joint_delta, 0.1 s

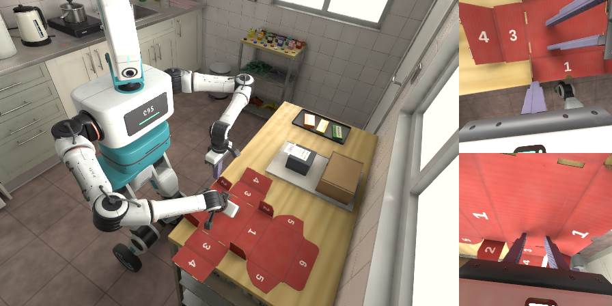R joints 81 22 -101 79 -70 45 -44, 506 54 20, 1 60 -80, -100 0 -1, 49. L joints 92 36 -97 115 -90 84 -100, 383 117 70, -2 0 -100, 2 -100 0, 0. Torso joints 329. Base. Camera 782 -527 932, -34 64 -69, 84 54 8

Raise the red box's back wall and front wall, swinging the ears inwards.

R488489488487494504494501 L508484513429527517445501 T499 B500500500
